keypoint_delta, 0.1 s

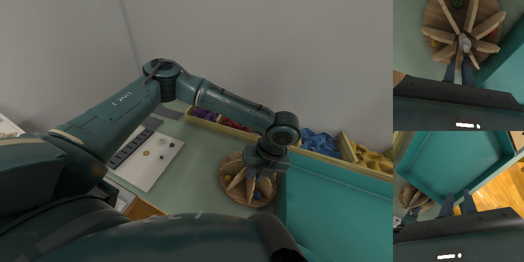R 466 224 59, -1 100 -1, 56 0 -83, 24. L 190 401 214, 0 100 0, 98 0 -20, 15. Base. Head 26 43. Camera 1325, 0 68 73, 100 0 0

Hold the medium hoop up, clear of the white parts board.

R500500500 L500482500500500500500500500 B500500500 E500499
